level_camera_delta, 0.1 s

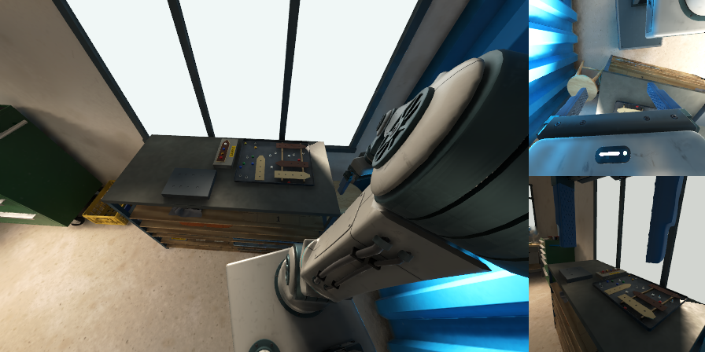R 302 457 337, 0 100 0, -97 0 -24, 110. Base. Camera 770, 0 77 64, 100 0 0

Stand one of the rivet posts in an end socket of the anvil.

R501500501500500500500 B530499446
